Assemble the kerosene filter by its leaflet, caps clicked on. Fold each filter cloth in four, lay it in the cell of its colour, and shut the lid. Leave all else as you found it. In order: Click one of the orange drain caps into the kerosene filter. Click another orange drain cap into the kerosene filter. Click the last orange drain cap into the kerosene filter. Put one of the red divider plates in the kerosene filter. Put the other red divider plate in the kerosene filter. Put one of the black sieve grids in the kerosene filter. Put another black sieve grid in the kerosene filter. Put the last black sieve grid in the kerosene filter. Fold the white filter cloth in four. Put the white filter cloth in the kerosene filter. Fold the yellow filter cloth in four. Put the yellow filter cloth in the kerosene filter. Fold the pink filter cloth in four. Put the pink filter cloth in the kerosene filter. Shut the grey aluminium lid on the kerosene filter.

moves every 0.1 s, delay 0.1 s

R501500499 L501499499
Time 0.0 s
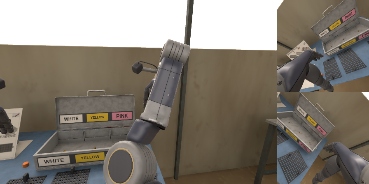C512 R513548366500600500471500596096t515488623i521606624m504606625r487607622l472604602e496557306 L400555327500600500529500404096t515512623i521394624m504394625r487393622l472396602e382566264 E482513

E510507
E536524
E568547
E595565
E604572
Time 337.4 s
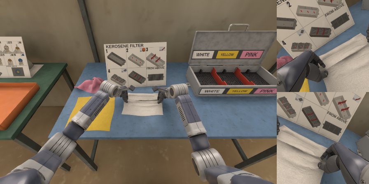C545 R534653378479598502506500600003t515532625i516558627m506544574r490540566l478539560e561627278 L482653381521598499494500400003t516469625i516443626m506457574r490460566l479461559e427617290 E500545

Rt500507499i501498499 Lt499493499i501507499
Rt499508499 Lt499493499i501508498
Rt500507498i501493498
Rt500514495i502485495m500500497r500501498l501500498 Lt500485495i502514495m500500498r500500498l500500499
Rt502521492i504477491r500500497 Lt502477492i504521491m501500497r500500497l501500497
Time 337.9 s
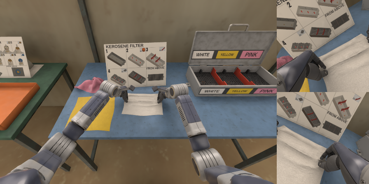C545 R534653378479598501506500600000t516536625i516556626m506544574r490540566l478539560e561627278 L482653381521598499494500400000t515467625i516448626m506457574r490460566l479461559e427617290 E500545

Rt501522491i504476490m500500497r500500497l501500497 Lt502475490i504524489m501500497
Rm500500497r500500497 L500503498m500500497r500500497l501499497
Rm500500497r500500497l501500497 Lm500500497r500500497
Rt500522491m500500497r500500497 Li504524489m500500497l500500498
Ri504477490m500500497r500500497l500500498 Lm500500497r500500497l500500498
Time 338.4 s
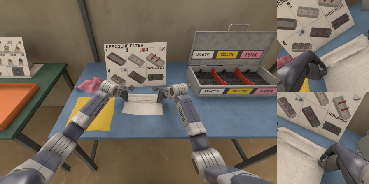C545 R534653378479598502506500600000t517537624i517553626m506544569r490540561l479539556e561627278 L482653381521598499494501400000t515462624i518449626m506457569r490460561l479460555e427617290 E500545

Rt500522491m500500497r500501497l500500498 Lm500500497l500500498
Rm500500497l500500498 Lm500500497r500499497l500499498
Rm500500497r500501498l500501498 Lm500500497l500499498
Rt501523491r500501498 Lm500499498
Rm500501498l500501499 Lr499499499l500499499
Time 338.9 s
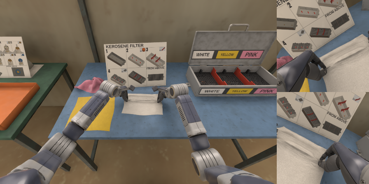C545 R534653378479598502506500600000t517537625i516552626m506544564r490541557l479540552e561627278 L482653381521598499494501400000t514462624i517449626m506456564r491459557l479459552e427617290 E500545

Rr500501499l500501499 Lm500499499r499499499
Rr499501499 Ll500499499
Rl500501499 Lr500499499
Rr500501499
hold
Rr500501500
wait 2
Rt500519493i503481492m500500501r500500501l500500501 L500503498t503483494i504519492m500500501r500500501l500500501
R501502498t499503497i501499498m500499505r500499502 Lt501499499i500500499m500501505r500500503l500500503
Rt498483500i498520500m500499509r500499505l501498504 Lt501518501i499478502m500499507r500502508l501502506
Rt497477500i497523500m500501507r500498505l501497507 Lt501524501i499477500m500501509r500501506l501502507
Rt498475500i498527499m500500503r500499504l501498506 L500501499t500526500i499474498r500501503
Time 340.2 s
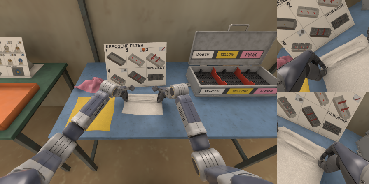C545 R534653378479598501506500600000t518537624i518554626m506544566r490542557l478542552e561627278 L482653381521598499494500400000t514463624i516447626m506456566r490458558l478458553e427617290 E500545

Rt499484499i498521498m500500502 Lt499519499i499476497m500501504r500500502l500501503
Rt500494499i499515498m500499503r500500502l500500502 Lt499513498i499483497r500500502
Rt500500501i499509499r500500502 Li500498501r500500502
Rt500502501r500500502 Li500505502
Rt500504501i500500501r500499503 Lt499501501i500507502r500501501
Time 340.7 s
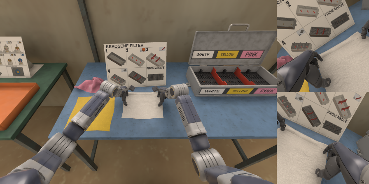C545 R534653377479598501506500600039t515511624i515587624m506544574r490541564l478539559e561627277 L482653380520598498494500400043t515493623i515413624m506457574r490459565l478461559e427617289 E500545

Rt500510499i501488501m500500499r500499501l501500499 Lt500494501i500507500
Rt501518497i502480500m500500497r500500498l501500497 Lt501483501i501514499m500500497r500500498l501500498
Rt501523496i502476498r500500497 Lt502475498i502522497r500500497
Rt501515497m500500497r500500497l501501497 Lt501477497i502520496m500500497r500500497l501500497
Rt500506499i500493499m500500497r500500497l501501497 Lt500486498i501510498m500500497r500500497
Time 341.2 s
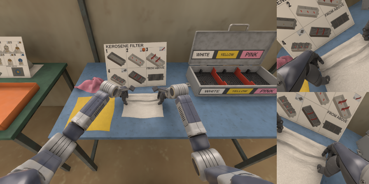C545 R534653377479598501506500600013t516528622i516570624m506544572r490540563l479539557e561627278 L482653380520598499494500400022t516481624i516431624m506456572r490460564l479461558e427617289 E500545

Rt500500501i500500501m500500497r500500497 Lt498516502i498482503m500500502r500500502l500500502
Rt499497502i499503501m500500497r500500497l500500498 Lt499523503m500501503r500500502l500500502
Ri499503501m500500497l500501498 Lt499525502
Ri499502501r500501499l500501499 Lt499516500i500493500m500500502r500500502l500500501
Rt500499501i500502501m500500501r500501500l500500501 Li500496499
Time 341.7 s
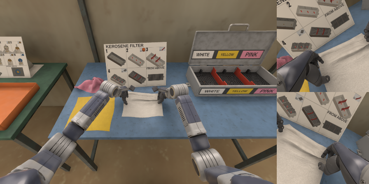C545 R534653377479598501506500600007t516532623i516565624m506544567r490540559l479540553e561627277 L482653380520598499494500400033t515488625i515422626m506457573r490460564l479461558e427617289 E500545

Rt500498501i500502501m500500502r500501502l500499502 Li500496499m500499501l500500501
Rr500500502 Lt500507499i500491500
R500499499t500495501i499505501m500500502l500500502 L500499499t500512498i500484499
R500498499t500487501i499511501m500500505r499500503l500500503 L500498499t499511498i500490500
R500495500t500482500i500514500m500500505r499500504l500500503 L500495499t500503500
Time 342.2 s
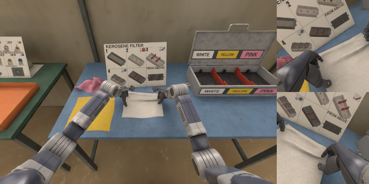C545 R534653377479598501506500600011t515530624i516567625m506544568r491541561l479540555e561627277 L482653380520598498494500400051t515500624i515412625m506456574r490460566l479461560e427617289 E500545

R500493499500499499500i500512500m500500505 L500493499t500495502i500502501
R499493498501496497500r500500502l500500502 L500493499501503502500t500492502
R498495498501493495500m500500501 L501494498501506505500
R498497498501490494500r500499501 L502496498501509507500i500501500
R498499498501488493500l501499501 L503498498502511507500
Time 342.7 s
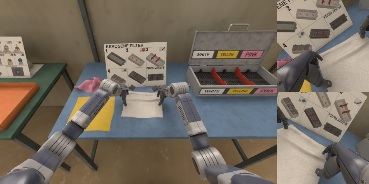C545 R534651377483599501500500600036t515512624i515582625m506543574r490541565l478540559e561626278 L482651380517599499490500401051t514499625i515408626m506456574r490460566l479461560e427616290 E500545

R497500498501487492500 L502500497502511508500
R497499497501488492500 L502500497501510508500
R499499498501493495500 L502499498501507505500
R500499499
L500499499500500500500
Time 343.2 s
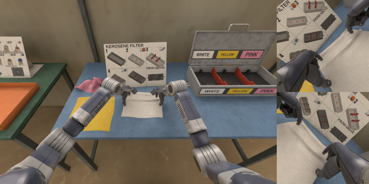C545 R533651376496600500480499598037t515511624i515583625m506543574r490540566l479539560e562625280 L482650379504600499472501404050t515498625i515409625m506456574r490460566l479461560e426614292 E500545

hold
hold
hold
R499501498500496498500 L500501498500503502500
R499503498501493496500 L501503498501506504500
R499505498501495497500 L501505498501504503500
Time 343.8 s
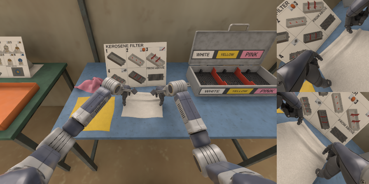C545 R533651376497600500478500597037t515511624i515583625m506543574r490540566l479539560e562624280 L482651379502600499470500405050t515498625i515409625m506456574r490460566l479461560e426614293 E500545

R500506498 L501506498
R500505499 L500505499
L500503499e499497502
R500501499 Li500501500e498497502
Lt501494500i500507500m500500499r500500499l500500499
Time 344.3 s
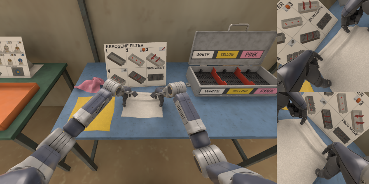C545 R533653376500600500473500596037t515511624i515583625m506543574r490540566l479539560e562625280 L483653379500600500466500406050t514498625i515409625m506456574r490460566l479461560e426614293 E500545

Lt501488500i501513500m500500497r500500497l501500497
Rt500500501 Lt501486500i501514500
Lm500500497r500500497l501499497
Lt500492499i500505499m500500497r500500497l501500497
Rt499500500 Li499503499m500500497r500500497l500500498
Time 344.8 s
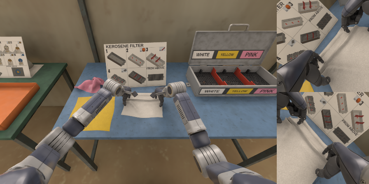C545 R533653376500600500473500596037t515511625i515583625m506543574r490540566l479539560e563625280 L483653379500600500467500406033t515488625i516423625m506456571r490460563l479461556e426613293 E500545

Lm500500497r500499498l500499498
Li500501500l499499500
Rt500504500i500495500 Lt500495500i500504500m500500501r499499501
Lt501488499i501511499m500500501r499499501l500500501
Ri500495500 Lt502480497i502518497m500500499r500499499l500500499
Rt500504500i500495500 Lt501479495i502518495m500500497r500499497l501499498
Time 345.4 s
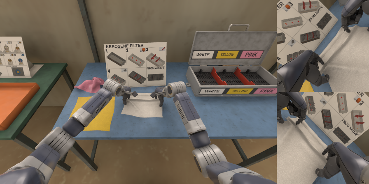C545 R533653376500600500473500596034t515512625i515579626m506543574r490540566l479539560e563625280 L483653379500600500467500406021t515480624i515430624m506456568r490459561l478460555e426613293 E500545

Rt500504500i500495500 Lt501483496i502515496m500500497
Ri500495500 Lt500490497i501509497m500500497r500499497l500499498
Rt500505500i500495500 Lt501492498i501508498m500499498
Rt500505500i500495500 Lt501491498i501509497
Rt500505500i500494500 Lt501490498i502510497m500499499l500500499
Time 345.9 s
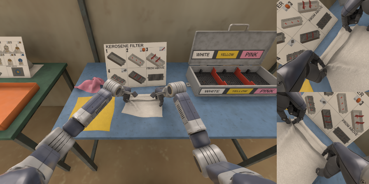C545 R533653376500600500473500596029t515514625i515572626m506543574r490540566l479539560e563625280 L483654379500600500467500406000t516462621i517445622m507456564r490458557l478459552e426614293 E500545

Rt500506500i500494500 Lt501489497i502512496
Ri500494500 Lt501489496i502513495
Rt500506500i500494500 Lt501488496i502514495
Rt500506500i500494500 Li502514495
Rt500507500i500493500 Lt501487495i502515494
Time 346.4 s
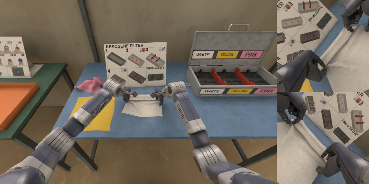C545 R533653376500600500473500596019t515519625i516564626m506543574r490540566l479539560e563625280 L483653379500600500467500406000t516461622i518445623m507455563r490457556l478459551e426614293 E500545

Rt501507500i501493500 Lt500485495i501515494
Rt501508499i501493499 Li501516494
Rt500508499i501493499
Rt500507499i501494499 Lt501484494i502517493
Rt500505500 Lt501483494
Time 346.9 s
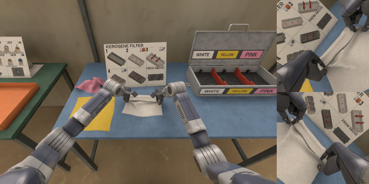C545 R533653376500600500473500596006t515528624i516554625m506543574r490540566l479539560e562625280 L483653379500600500467500406000t516462623i517446624m507455563r490457556l478459551e426613293 E500545

Rt500505500i500496499
Rt500505500 Li503517492
Rt500506500 Lt501482493
Rt500507500
Rt500502499i500497499
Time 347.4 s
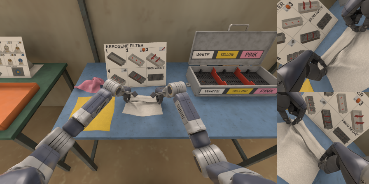C545 R533653376500600500473500596000t515533625i517550625m506543574r490540566l479539560e563625280 L483653379500600500467500406000t517462623i522447624m507455563r490457556l478459551e426613293 E500545

Li496516493
Rt500506499i500499500
Rt501515497i501492497m500500498r500500499l500501498
R500502499t502523493i503484493m500500497r500500497l501500497
Rt503526490i504479490m500500497l501500497
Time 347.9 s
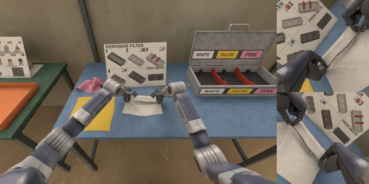C545 R533653376500600500473500596000t515535625i517551625m506543574r490540566l479539559e563625280 L483653379500600500467500406000t513460623i523449624m507455563r490457556l478459551e426613293 E500545

Rm500500497r500500497l501500497 Lt504483494i496515493
Rm500500497r500500497
Rm500500497l500500498
Rm500500497r500500497l500500498 Lt504483493i496516492
Rm500500497l500501498
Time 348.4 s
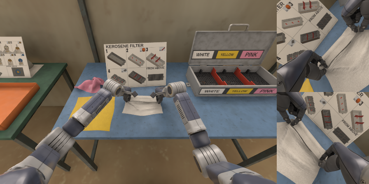C545 R533653376500600500473499596000t515536625i517551625m507544568r490540561l479539555e563625280 L483653379500600500467500406000t513459623i524449625m507455563r490457556l478459551e426613293 E500545

Rm500500497r500501497l501501498 Li498517492
Rm500500497l500501498 Li500518491
hold
Rm500501498r500501499l500501499
Rl500501499 Li502519491
